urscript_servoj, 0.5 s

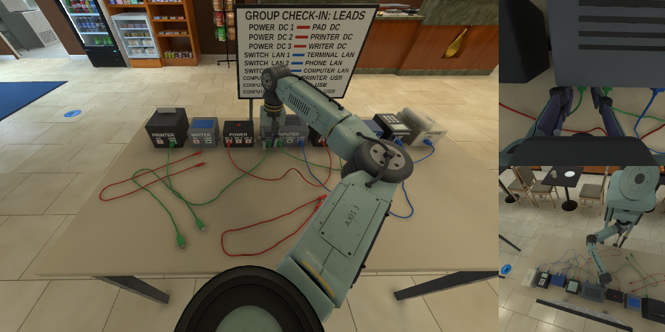R joints 50 97 -81 83 95 -99 32, 801 -81 849, 2 0 -100, 3 -100 0, 31. Torso joints 564. Base. Head 0 46. Camera 237 0 1295, 70 0 -72, 0 -100 0
servoj([0.8704, 1.6930, -1.4191, 1.4459, 1.6641, -1.7197, 0.5659])
rq_move(189)
set_torso([0.564])
set_base([0.000, 0.000, 0.0000])
set_head([-0.0013, 0.8010])

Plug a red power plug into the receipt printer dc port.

servoj([0.8971, 1.7268, -1.3728, 1.5683, 1.7282, -1.7667, 0.7666])
set_base([0.000, 0.000, -0.0001])
set_head([0.0006, 0.8008])
